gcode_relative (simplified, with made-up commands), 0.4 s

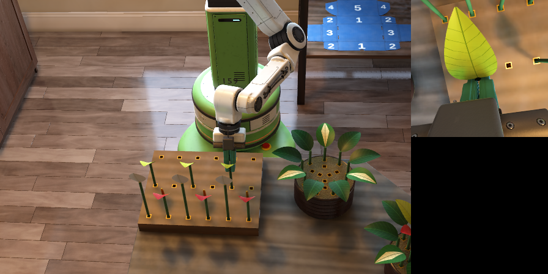R 780 65 897, 35 0 -94, 0 -100 0, 7. Base. Camera 2089 247 2351, -70 -13 -71, -11 99 -8

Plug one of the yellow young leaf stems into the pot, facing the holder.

G91 G1 X0.2 Y0.1 Z22.5 A0.0 B0.0 C0.0 S0.0
